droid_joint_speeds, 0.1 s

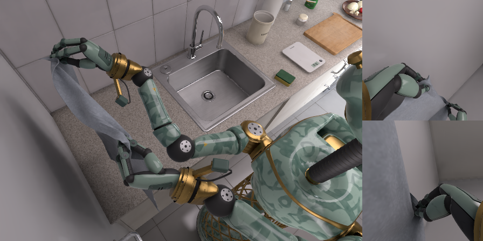R joints 104 12 -115 83 19 62 98, 432 -532 1508, 87 -50 -1, 0 -1 100, 0, tips 12 32 104, 18 39 105, 4 37 105. L joints 130 -17 84 52 23 16 15, 413 -269 1506, -5 -98 19, -99 3 -13, 0, tips 14 -40 102, 19 -46 107, 4 -31 101. Torso joints 830. Camera 453 -81 1867, -35 -39 -85, -80 60 5

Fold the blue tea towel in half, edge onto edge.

[-0.69, 0.45, -0.81, -0.02, 0.41, -0.37, 0.97, 1.00, 0.000, 0.000, 0.000, 0.000, 0.000, 0.000, 0.000, 0.000, 0.000, 0.05, -0.01, -0.03, -0.04, 0.07, -0.03, -0.01, 1.00, 0.000, 0.000, 0.000, 0.000, 0.000, 0.000, 0.000, 0.000, 0.000, -0.009]
